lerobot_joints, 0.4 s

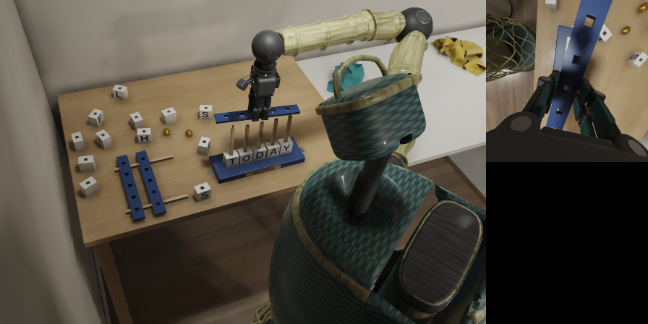R joints 143 67 58 134 -64 -89 10, 487 -280 245, 1 1 -100, 78 -62 0, 35. Torso joints 588. Base. Camera -58 623 1178, 36 -56 -75, -80 -60 6
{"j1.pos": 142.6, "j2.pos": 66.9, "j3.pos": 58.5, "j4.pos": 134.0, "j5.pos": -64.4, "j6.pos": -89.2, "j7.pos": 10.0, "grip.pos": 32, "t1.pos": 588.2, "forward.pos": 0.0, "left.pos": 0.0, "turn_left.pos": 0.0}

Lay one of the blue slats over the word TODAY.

{"j1.pos": 142.4, "j2.pos": 69.8, "j3.pos": 57.4, "j4.pos": 135.6, "j5.pos": -66.1, "j6.pos": -90.7, "j7.pos": 3.3, "grip.pos": 22, "t1.pos": 588.3, "forward.pos": 0.0, "left.pos": 0.0, "turn_left.pos": 0.0}
